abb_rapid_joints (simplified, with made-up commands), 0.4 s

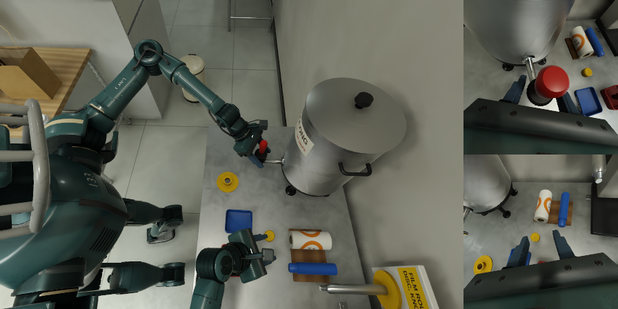R joints 106 45 -103 117 -121 65 72, 533 -132 188, 67 12 -73, 18 -98 0, 48. L joints 114 46 -122 99 -90 33 21, 592 164 160, 56 -39 -74, -57 -82 0, 57. Torso joints 334. Base. Camera 421 -180 839, 8 48 -87, 99 -14 1
T_ROB_R: MoveAbsJ [106.4,44.7,-103.0,117.2,-121.0,65.2,71.7], v10, fine, tool0;
T_ROB_R: g_MoveTo 47.9;
T_ROB_L: MoveAbsJ [113.9,46.1,-121.9,99.0,-90.1,32.7,20.8], v10, fine, tool0;
T_ROB_L: g_MoveTo 57.0;
Set_torso [334.1];
Set_base [0.0,0.0,0.0];

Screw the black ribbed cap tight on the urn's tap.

T_ROB_L: MoveAbsJ [116.2,38.1,-123.4,104.0,-117.2,50.4,76.2], v80, fine, tool0;
Set_base [0.0,0.1,0.0];
